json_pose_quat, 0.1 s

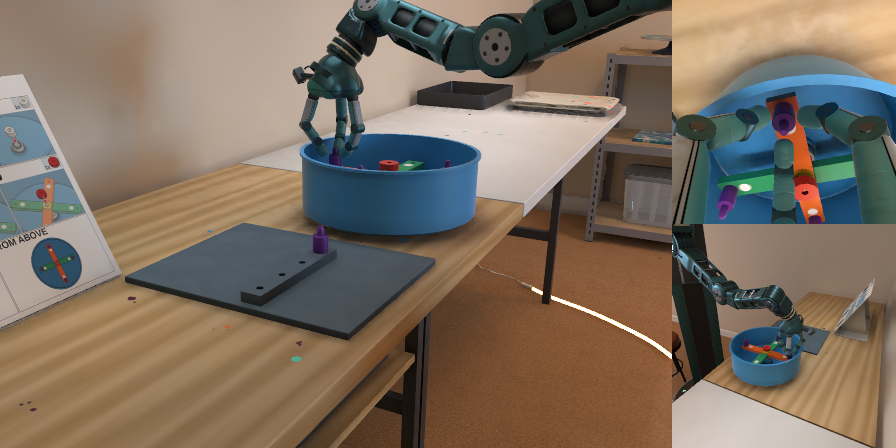R 554 376 110, 1 0 -100, 4 -100 0, 28, tips 0 -22 152, 19 11 152, -19 11 152. Base. Camera -633 684 370, 92 -24 -31, -25 -97 1
{"arm": {"position": [0.554, 0.376, 0.110], "rotation": [0.001, -1.000, -0.021, -0.004], "gripper": 0.028, "thumb": [0.000, -0.022, 0.152], "index": [0.019, 0.011, 0.152], "middle": [-0.019, 0.011, 0.152]}, "base": [0.000, 0.000, 0.000]}

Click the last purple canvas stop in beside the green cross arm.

{"arm": {"position": [0.545, 0.380, 0.146], "rotation": [0.009, -0.999, -0.029, -0.009], "gripper": 0.029, "thumb": [0.000, -0.023, 0.152], "index": [0.020, 0.012, 0.152], "middle": [-0.020, 0.012, 0.152]}}
